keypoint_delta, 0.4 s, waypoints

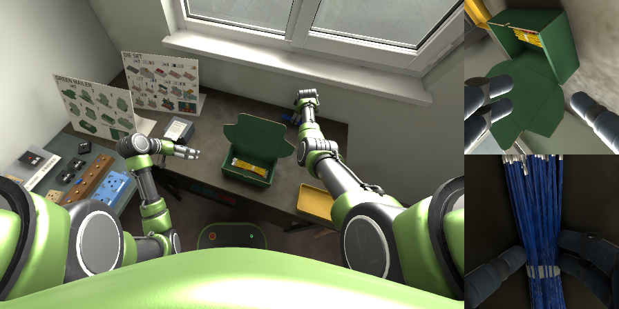R 371 791 652, -1 100 -1, -49 -1 -87, 25, tips 0 -22 144, 12 22 146, -12 20 146. L -163 641 348, 85 53 8, -45 63 64, 50, tips 0 34 146, 12 -33 146, -12 -32 146. Base. Head 0 62. Camera 1557, 0 88 47, 100 0 0

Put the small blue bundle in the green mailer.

R499468487493500485508500510t500510497i500492498m500492498 L501500501501497496497503502t500500500i500500500m500500500 B500500500
